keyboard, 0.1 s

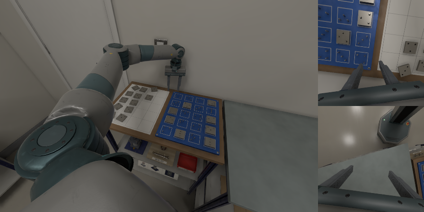R 569 329 15, 0 100 0, -72 0 69, 128. L 102 516 700, 0 100 0, -100 0 6, 58. Base. Head 44 44. Camera 580, 0 70 71, 100 0 0

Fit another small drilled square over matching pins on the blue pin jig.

L> a22 f2 w8 q1
